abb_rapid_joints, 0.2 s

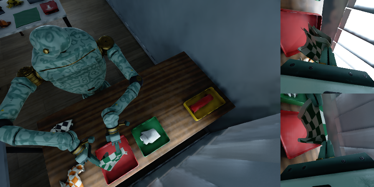R joints 115 32 -113 93 -137 47 -24, 692 -111 226, 73 26 -63, 66 -1 76, 2. L joints 83 16 -66 86 58 -82 -8, 691 11 229, 74 -25 -63, 65 1 76, 2. Torso joints 255. Base. Camera 763 118 1005, -37 21 -91, 50 87 0
T_ROB_R: MoveAbsJ [115.3,32.1,-112.7,93.1,-137.5,46.8,-24.5], vmax, fine, tool0;
T_ROB_R: g_MoveTo 2.2;
T_ROB_L: MoveAbsJ [82.9,15.6,-65.7,85.5,57.9,-82.1,-8.4], vmax, fine, tool0;
T_ROB_L: g_MoveTo 2.4;
Set_torso [255.1];
Set_base [0.0,0.0,0.0];

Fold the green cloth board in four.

T_ROB_R: MoveAbsJ [114.9,32.1,-112.6,93.0,-138.9,46.7,-23.8], vmax, fine, tool0;
T_ROB_R: g_MoveTo 3.5;
T_ROB_L: MoveAbsJ [82.7,15.5,-65.9,85.0,57.0,-81.5,-8.6], vmax, fine, tool0;
T_ROB_L: g_MoveTo 3.9;
Set_base [0.1,-0.1,0.0];
